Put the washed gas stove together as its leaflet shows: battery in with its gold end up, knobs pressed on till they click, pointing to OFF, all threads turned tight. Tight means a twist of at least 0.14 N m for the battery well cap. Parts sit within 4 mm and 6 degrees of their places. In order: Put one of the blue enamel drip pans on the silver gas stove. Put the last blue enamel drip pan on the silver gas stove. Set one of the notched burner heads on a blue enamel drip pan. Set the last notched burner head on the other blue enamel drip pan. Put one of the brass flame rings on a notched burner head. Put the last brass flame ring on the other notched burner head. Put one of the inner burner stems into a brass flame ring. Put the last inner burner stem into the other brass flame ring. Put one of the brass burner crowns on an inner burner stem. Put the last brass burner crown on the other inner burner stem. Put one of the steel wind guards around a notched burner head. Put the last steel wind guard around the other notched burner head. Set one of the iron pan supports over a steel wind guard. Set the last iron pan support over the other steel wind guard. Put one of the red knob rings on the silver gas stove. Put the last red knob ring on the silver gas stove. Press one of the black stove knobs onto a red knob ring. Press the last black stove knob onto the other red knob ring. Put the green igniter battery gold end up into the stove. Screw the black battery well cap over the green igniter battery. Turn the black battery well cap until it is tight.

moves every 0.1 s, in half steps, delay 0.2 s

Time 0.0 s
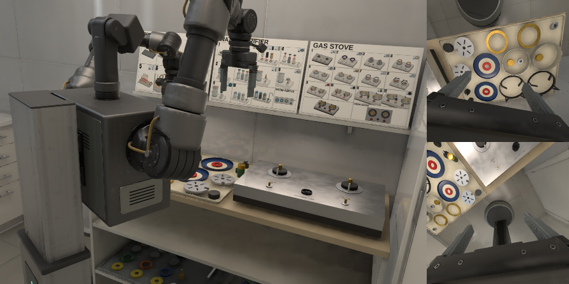C518 R522552532500600500567500426110e502482461 L463591616500600500433500574110e402513605

hold
R500494500 L500494500
R500482500e500482500 L500482500e500482500
R500468500e502466499 L500466500e500466500
R499462498e502458499 L499462498e501460502
R501472497e502470499 L499472498e501472502
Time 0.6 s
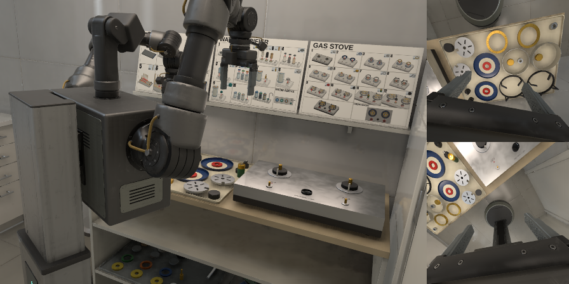C518 R522549532500600500567500426110e501481461 L463589617500600500433500574110e402512605

hold
hold
hold
hold
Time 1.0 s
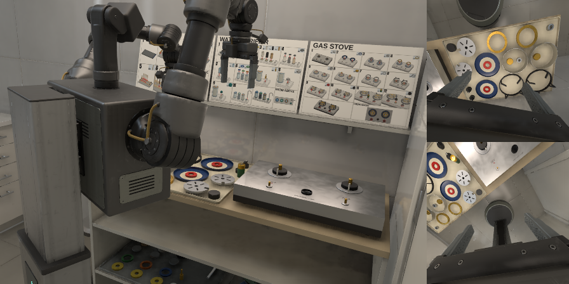C518 R522545532500600500567500426110e502475461 L463584616500600500433500574110e402506605

hold
hold
B498500494
B494500482
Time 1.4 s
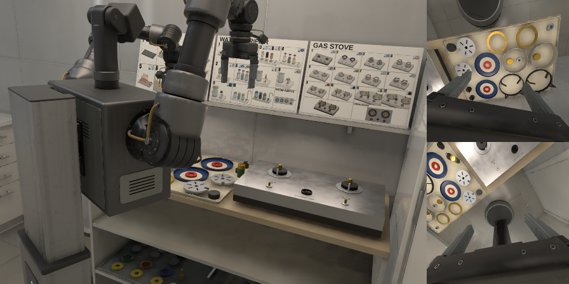C518 R522545532500600500567500426110e502475461 L463584616500600500433500574110e402506605

B489500467
R500498493 L501498495 B484501453
L502496492 B480501442
B478501434
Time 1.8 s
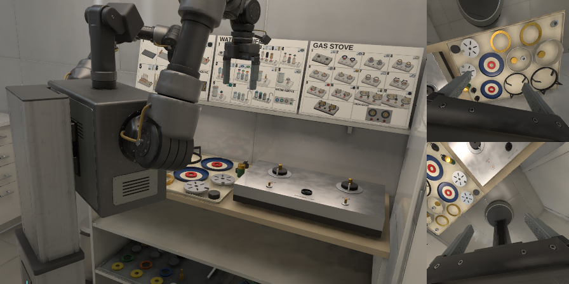C518 R524545524500600500562500421110e499475456 L470584612500600500438500579110e406506605

L501498497 B476502428
B475502426
B475502429
R497500499 B476502432
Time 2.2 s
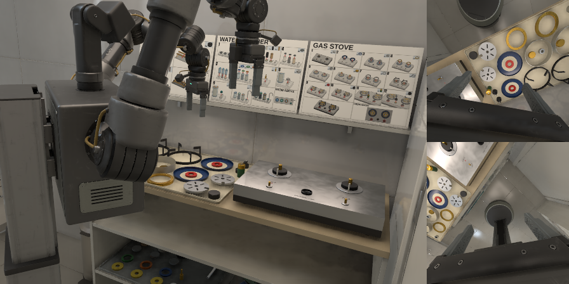C518 R524545497500600500545500411110e487475436 L490584594500600500455500589110e425506600

B479501438
B482501449
R502500503 B486501460
L500502504 B492500475
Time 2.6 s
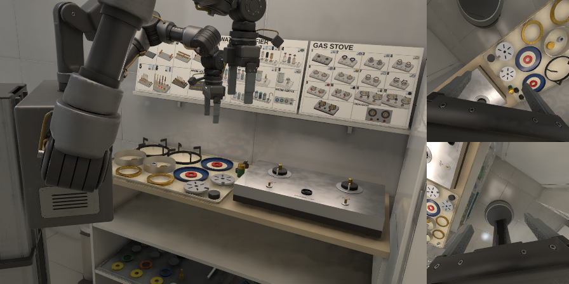C518 R519545469500600500525500403110e468475415 L506584571500600500475500597110e446506590

R501500506 B497500489
L499502505 B499500491
B500500481
L500500500 B500500465
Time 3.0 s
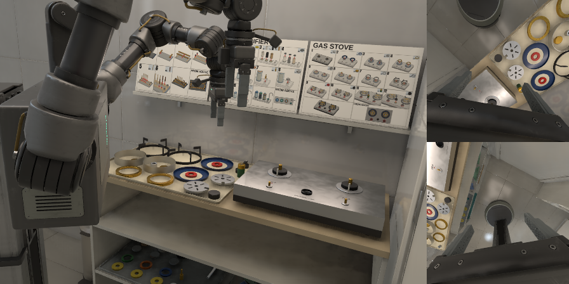C518 R517545463500600500520500402110e463475412 L508584566500600500480500598110e450506587

R500500493 L503498493 B500500452
L504498491 B500500442
B500500434
B500500427
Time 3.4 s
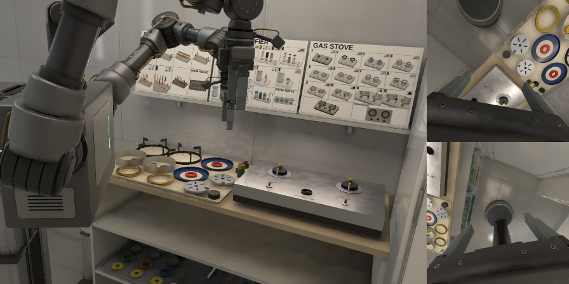C518 R516545451500600500509500400110e459475407 L520584554500600500491500600110e461506583

B500500424
R499498498 L499498498 B500500425
B500500429
B500500434
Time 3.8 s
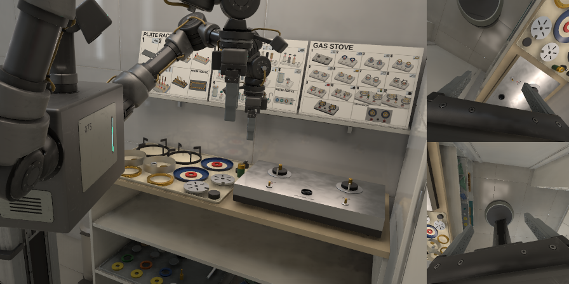C518 R512545427500600500488500401110e446475396 L537584526500600500512500599110e486506568

R498500501 B500500443
B500500454
L499500505 B500500466
B500500479
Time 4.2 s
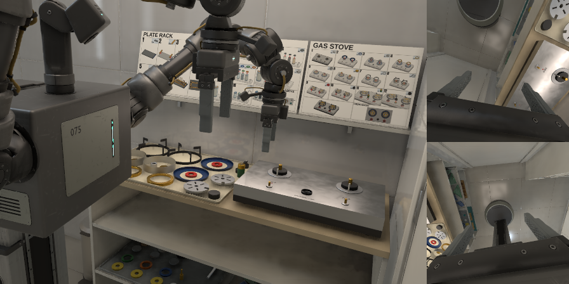C518 R504545406500600500470500405110e433475389 L547584500500600500530500595110e506506549

R500500504
L500500504
hold
L499500503
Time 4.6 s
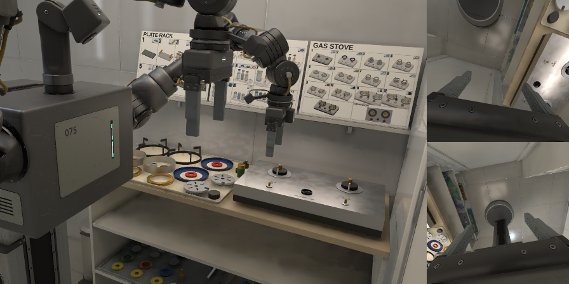C518 R501545401500600500465500407110e428475387 L549584492500600500535500594110e511506542

hold
hold
hold
hold
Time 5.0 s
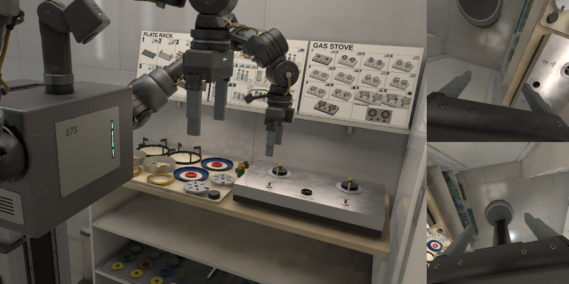C518 R501545402500600500465500406110e428475387 L549584493500600500535500594110e511506542

hold
hold
L499502498
L496508493497502502500
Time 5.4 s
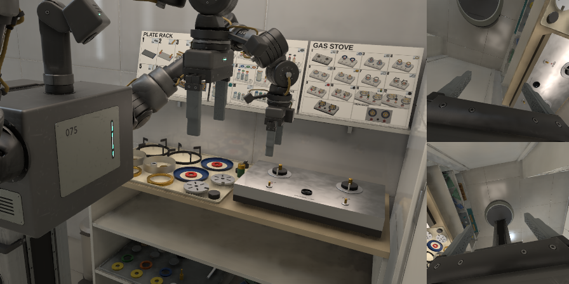C518 R501545402500600500465500406110e428475387 L549584493500600500535500594110e511506542

L496514489493506504500
L494522485491508508500e516526511
L490528480489510509500e523536514
L488534477485512509500e526544520
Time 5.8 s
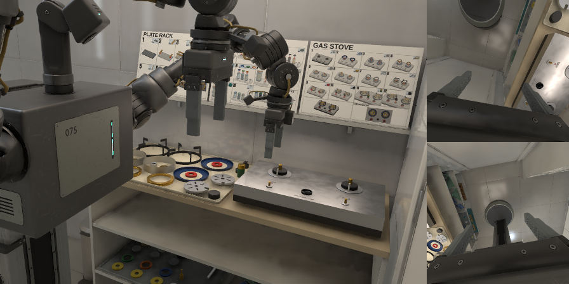C518 R501545402500600500465500406110e428475387 L548586492498600497537503593110e512507543

L488538472481514511500e524550525
L484542470477514512500e526560529
L482542469475514513500e526568531
L480542470472514512500e522574538
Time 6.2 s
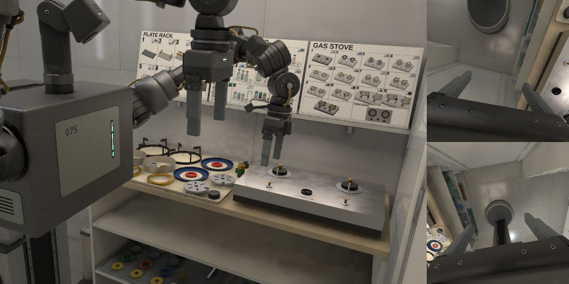C518 R501545402500600500465500406110e428475387 L546593487491599487544516588110e516515547

L481542472470514513500e520580542
L480540475468512512500e514586547
L482536478464510510500e507592551
L486532488463508508500e497592558
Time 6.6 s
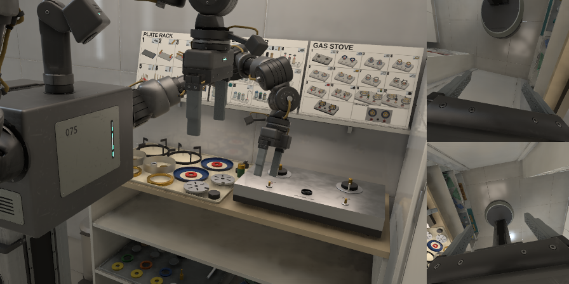C518 R501545402500600500465500406110e428475387 L543601481481594470550535579110e521529553

L490528494462506506500e488590563
L493526504463502504500e479588566
L498520515463498501500e468588572
L502516527463494496500e454584576
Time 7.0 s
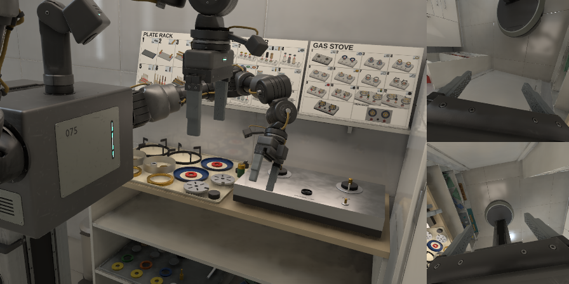C518 R501545402500600500465500406110e428476387 L540607479475583450552555565110e521546563

L509512539468490493500e446570574
L514510550471488490500e436558573
L516508562475486485500e425548573
L518502573480484482500e422532572
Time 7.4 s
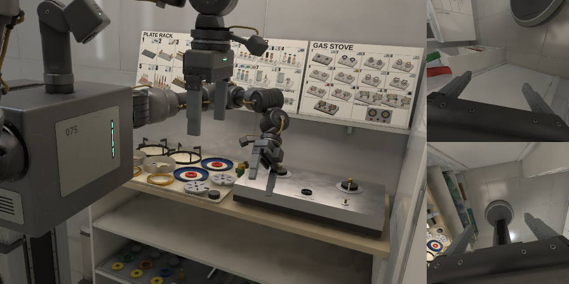C518 R501545402500600500465500406110e428475387 L541610484480570431551567553110e513562577

L517498583485484479500e418514570
L516492590491484477500e416500562
L515488596497484476500e416484555
L511488601505486474500
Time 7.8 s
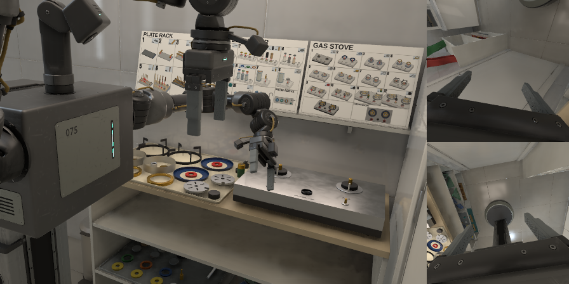C518 R501545402500600500465500406110e428475387 L544611499496562422555567550110e498568591

L505492606513488476500
L495498610520490479500e420440534
L486506618526492485500e425424526
L476512619533494492500e435406513
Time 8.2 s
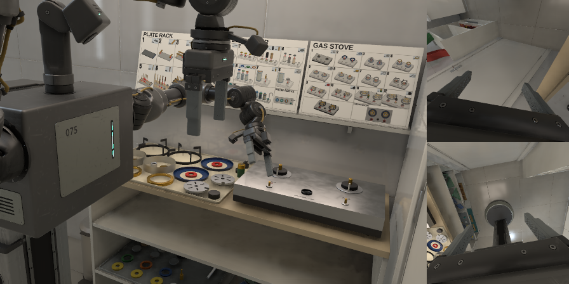C518 R501545402500600500465500406110e428475387 L546609519513565425560555558110e482563600

L468514622537496496500e442404504
L461512619540500502500e454398493
L458506613541502503500e465396481
L457500604542504508500e478396471
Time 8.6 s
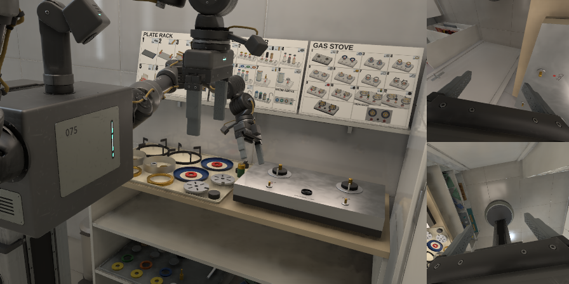C518 R501545402500600500465500406110e428475387 L541611542519579442561537570110e468547604

L460492593542506508500e487400463
L465488581538508510500e497408460
L468482572536510509500e503414454
L473478560533510508500e509422453
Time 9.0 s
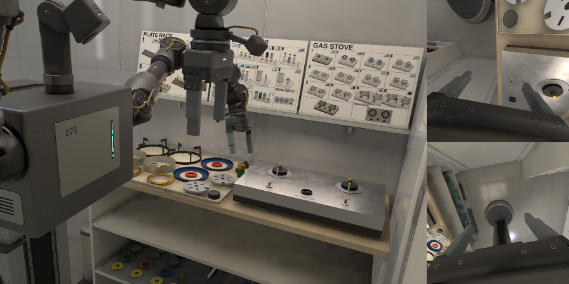C518 R501545402500600500465500406110e428475387 L533611562514592465562520576110e463527599

L479476550530510508500e513430451
L482476541528510509500e516440453
L486480532524510509500e517450455
L489480525520510507500e518458459
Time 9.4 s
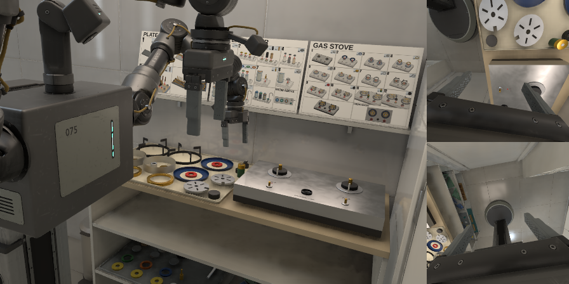C518 R501545402500600500465500406110e428475387 L528607573507599484566507575110e464512590

L493484520515508505500e515466466
L495486515512506505500
L496490509509504504500
hold
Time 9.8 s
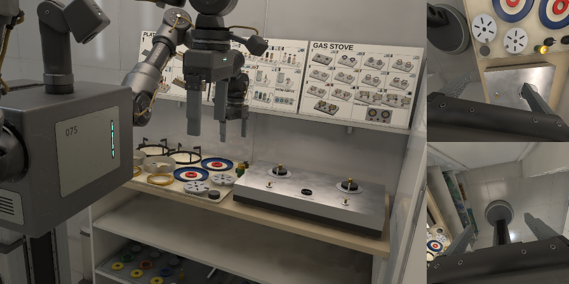C518 R501545402500600500465500406110e428475387 L526603578501600498571501571110e468502581

hold
hold
L491490505
L480488510500498500460
L459510517500494500460
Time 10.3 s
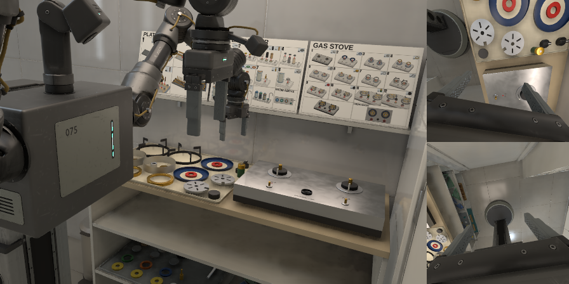C518 R501545402500600500465500406110e428475387 L525602579500600500571500570110e469501580

L441546526500490500460
L429574533500486500500
L422584537501486502460
L419586536501486502460e466536537
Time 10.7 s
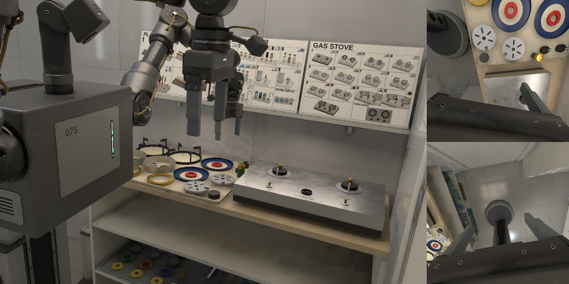C518 R501545401500600500465500406110e428475387 L519604582500600500569500572095e463502583

L418586535500486500460e467534531
L418586535500486500460e468538533
L418586535500486500460e470540532
L419586536501486502473
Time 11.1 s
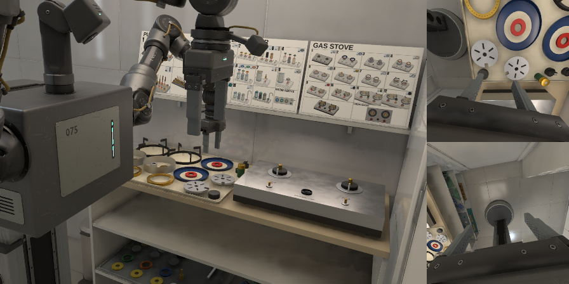C518 R501545402500600500465500406110e428475387 L503621589500600500562500579055e456510590

L418586537501486502500
L421584535502486499500
L426580532502488499500
L443562525500490500500
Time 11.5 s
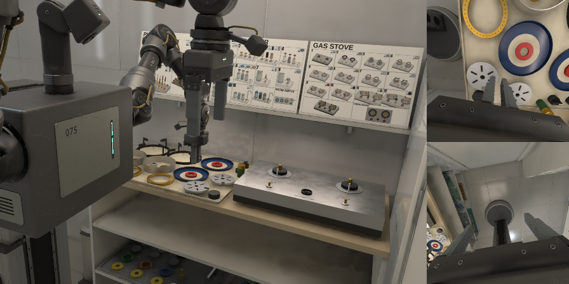C518 R501545402500600500465500406110e428475387 L487638596500600500554501584014e451518596

L462542518501494502500
L482522509
hold
hold
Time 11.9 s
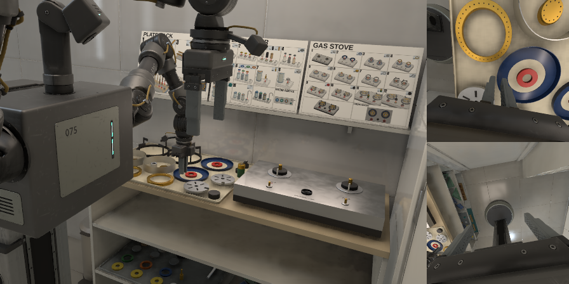C518 R501545402500600500465500406110e428475387 L475652601500600500548500588014e449526600

hold
hold
hold
L502514499499498498500
L501530497
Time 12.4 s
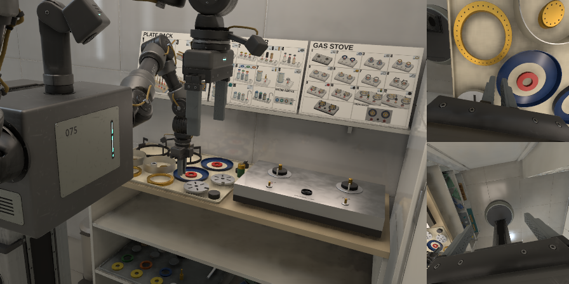C518 R501545402500600500465500406110e428475387 L475652601499600500548500588014e449526600

L501538497
L500536500
L500522500
hold
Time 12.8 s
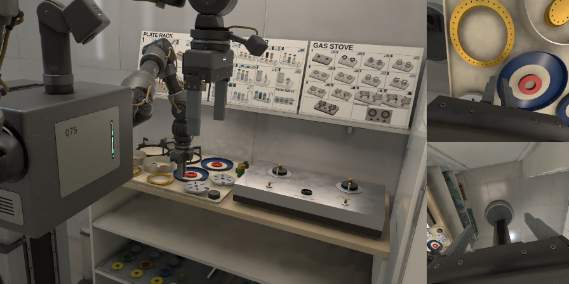C518 R501545402500600500465500406110e428475387 L475658601500600500547500588014e451531602

hold
L499500498500500500487
L500500500
hold
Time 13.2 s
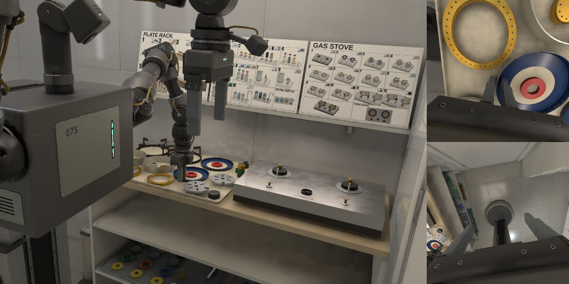C518 R501545402500600500465500406110e428475387 L475660601500600500547500588014e452532603

hold
L500498500
L500484500
L503466498
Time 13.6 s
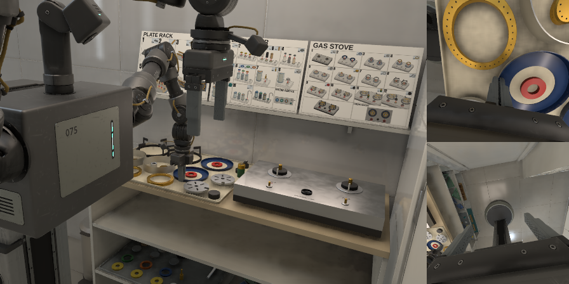C518 R501545402500600500465500406110e428475387 L475660601500600500547500588002e452532603

L517444497502506499500
L535430493502514499500
L565426487500524500500
L589434482500532500500
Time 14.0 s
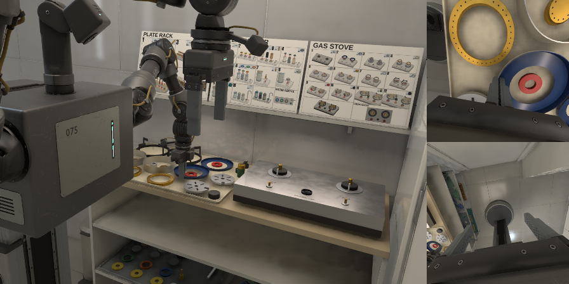C518 R501545402500600500465500406110e428475387 L477653600500600500549500587002e450525600

L605442482500538500500
L607446481502540499500
L607446481502540499500
L606444479502540499500
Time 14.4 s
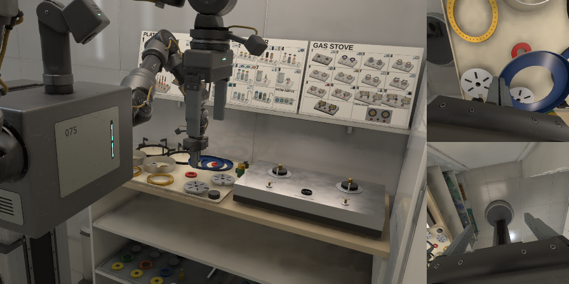C518 R501545402500600500465500406110e428475387 L491641598500600500564500577002e454521598

L606444479500538500500
L609446480499540498500
L609454480501540497500
L611464478501540497500
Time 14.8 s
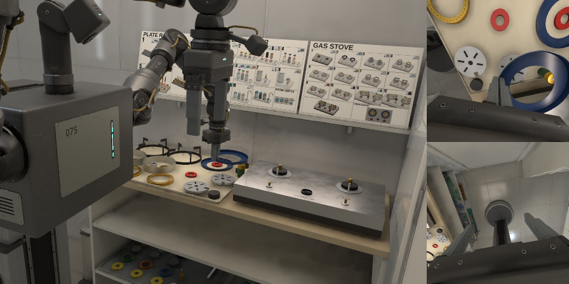C518 R501545402500600500465500406110e428475387 L512631594499600500582501557002e464521595

L611478478502540499500
L612488480501540497500
L611498478501540497500e593508449
L604500480501538497500e591506441
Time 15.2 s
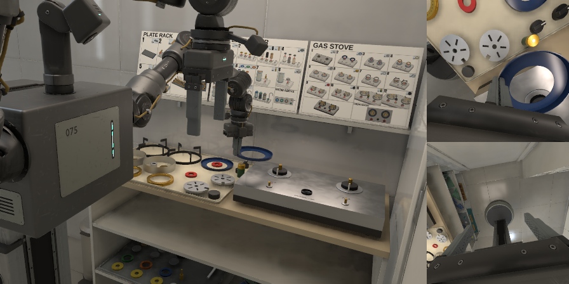C518 R501545402500600500465500406110e428475387 L533624591499600500595501532002e479522591

L581504484501530497500e571506451
L556504488501520497500
L529502494
L508500498499504498500
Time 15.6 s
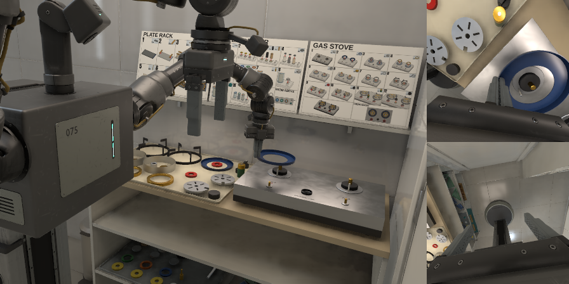C518 R501545402500600500465500406110e428475387 L553624587499600500600501508002e497524580

L500498500
L500498500499500498500
L500498500
L500504500501500497500
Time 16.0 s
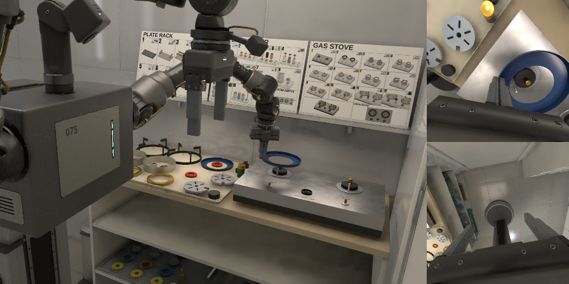C518 R501545402500600500465500406110e428475387 L556625587499600500600501503002e500525578

L499514498
L499532498501500497500
L501554497500500496500
L503560498
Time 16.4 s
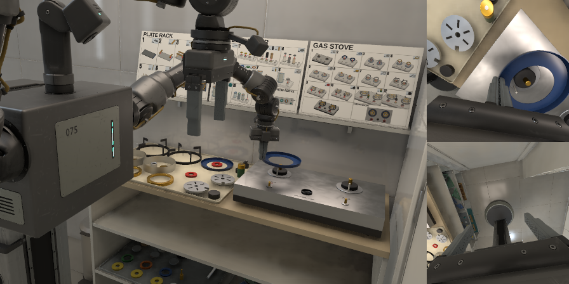C518 R501545402500600500465500406110e428475387 L556626587500600500600500503002e500525579

L503548498
L502532499501500497500
L499522498
L497514499
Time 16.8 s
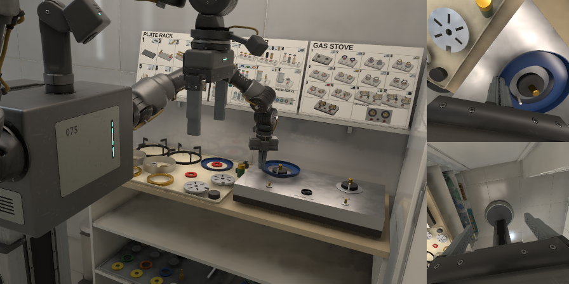C518 R501545402500600500465500406110e428475387 L557637586502600500600498503002e502532580

hold
hold
hold
L500502500500500500510
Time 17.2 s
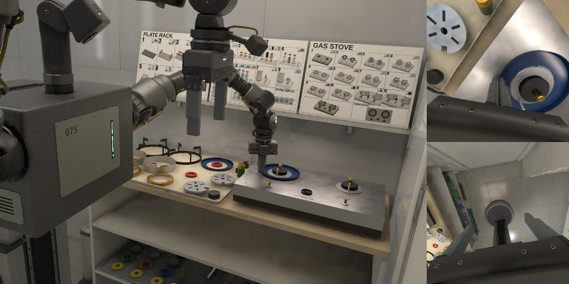C518 R501545402500600500465500406110e428475387 L557639586502600500600498503002e502534581

hold
hold
hold
L500500500
hold
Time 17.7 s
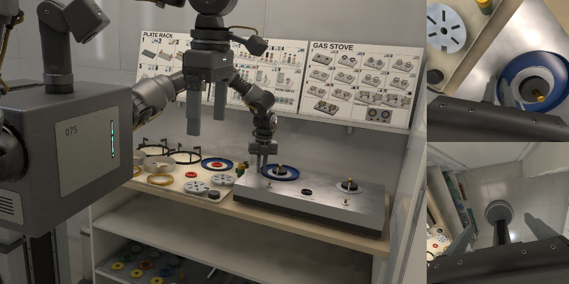C518 R501545402500600500465500406110e428475387 L557640586502600500600498503012e502534581

L500490500
L500476500
L500454500
L497432502500498500500
L486432511500494500500
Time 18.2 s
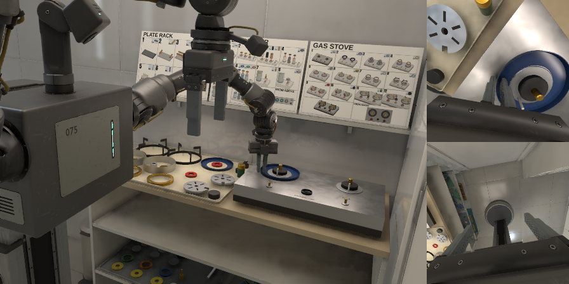C518 R501545402500600500465500406110e428475387 L557638586502600500600498503012e502533581

L470454527500486500500
L449490547501478502500
L434520565499470503500
L424538575499464503500
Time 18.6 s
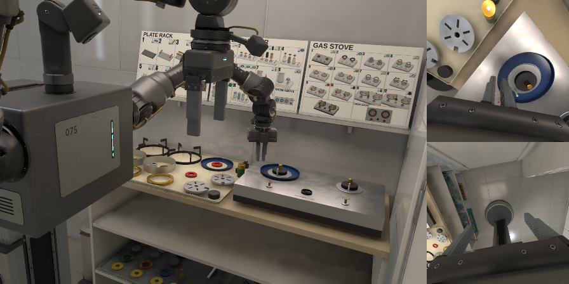C518 R501545402500600500465500406110e428475387 L554626588503600500600497507012e496526582

L419544579498462501500e439528550
L418544577500464500500
L418540577501464502500
L419540576501464502500
